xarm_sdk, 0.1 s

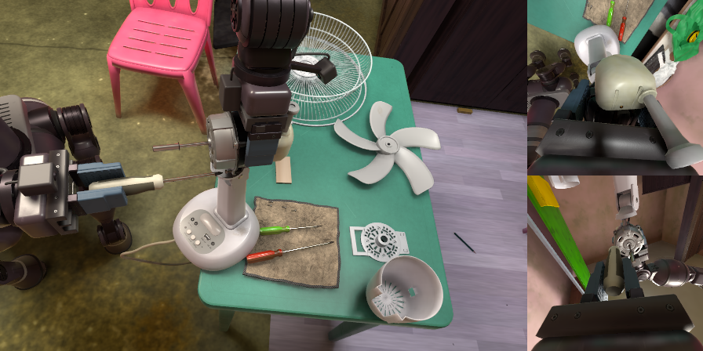R 525 323 1037, 20 98 -5, -98 20 1, 25. L 531 517 1053, 20 -14 -97, 96 -19 22, 74. Camera 788 368 1447, -42 30 -86, 43 90 10
right.set_servo_cartesian([525.4, 323.0, 1037.1, 165.3, 87.0, -116.5])
right.set_gripper_position(226)
left.set_servo_cartesian([531.2, 517.3, 1053.4, 167.0, 5.8, 77.5])
left.set_gripper_position(672)

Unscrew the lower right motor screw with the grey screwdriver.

right.set_servo_cartesian([527.3, 321.4, 1037.4, 95.1, 59.5, -187.5])
right.set_gripper_position(0)
left.set_servo_cartesian([531.2, 516.0, 1055.4, 167.2, 6.8, 77.6])
left.set_gripper_position(588)
